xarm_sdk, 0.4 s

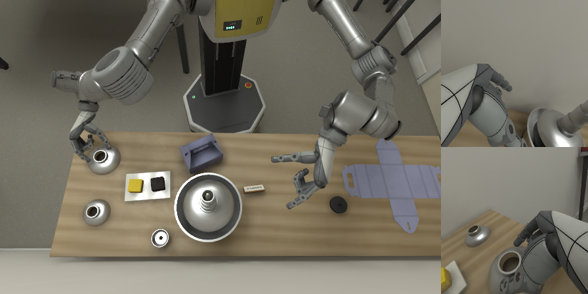R 437 -623 49, 73 27 -63, 31 -95 -5, 42, tips 12 11 134, 16 90 136, 7 47 80, -11 44 71. L 736 -95 262, -3 -79 -61, -100 -1 6, 73, tips 9 10 133, 16 -112 134, 7 -47 80, -11 -44 72. Camera 819 -304 845, -34 13 -93, 27 96 4
right.set_servo_cartesian([437.3, -622.8, 49.4, -175.2, -50.7, 14.1])
right.set_gripper_position(341)
right.move_thumb(12.1, 10.9, 134.2)
right.move_index(16.0, 90.1, 136.0)
right.move_middle(6.7, 47.2, 80.1)
right.move_ring(-10.7, 43.7, 71.3)
left.set_servo_cartesian([736.2, -95.4, 262.4, 174.7, -52.2, -85.5])
left.set_gripper_position(602)
left.move_thumb(8.7, 10.3, 132.9)
left.move_index(16.3, -111.9, 133.8)
left.move_middle(7.0, -46.8, 80.1)
left.move_ring(-11.1, -43.6, 71.5)

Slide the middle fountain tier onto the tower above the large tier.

right.set_servo_cartesian([444.2, -619.8, 42.2, -175.3, -50.5, 14.1])
right.move_thumb(11.9, 10.8, 134.2)
right.move_index(16.2, 90.0, 136.0)
right.move_middle(6.6, 47.2, 79.4)
right.move_ring(-11.5, 43.2, 71.4)
left.set_servo_cartesian([736.2, -95.3, 262.4, 174.8, -52.2, -85.6])
left.move_thumb(8.4, 10.2, 132.9)
left.move_middle(7.0, -46.8, 80.2)
left.move_ring(-11.0, -43.3, 70.9)
